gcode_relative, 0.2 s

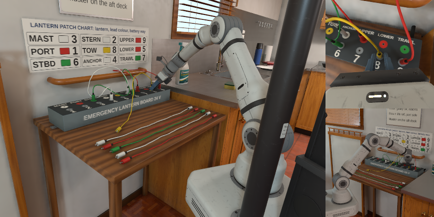R 763 133 89, 42 48 -77, 75 -66 0, 22. Base. Camera -376 521 392, 87 -35 -33, -35 -93 6

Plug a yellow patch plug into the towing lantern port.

G91 G1 X-8.9 Y-11.1 Z19.8 A-0.1 B0.7 C-0.5 S22.4
